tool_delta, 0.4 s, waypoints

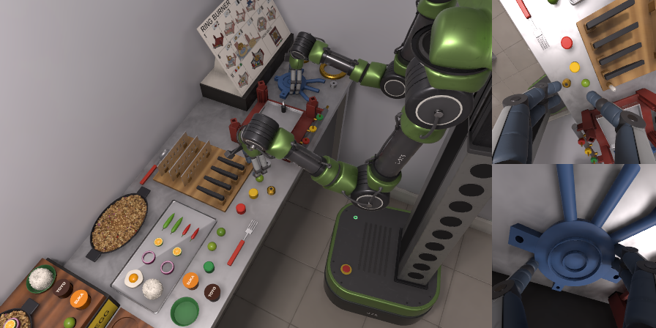R 85 1142 1255, -13 99 -1, 6 -1 -100, 105, tips 0 -61 146, 12 62 147, -12 62 147. L -68 1000 735, 0 100 0, -50 0 87, 37, tips 0 28 145, 12 -27 146, -12 -27 147. Base. Camera 2011, -7 80 59, 100 9 0

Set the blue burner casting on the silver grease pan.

R487510411500500500485t500549494i500458498m500458498 L500500500500500500499t500500500i500500500m500500500 B500501500
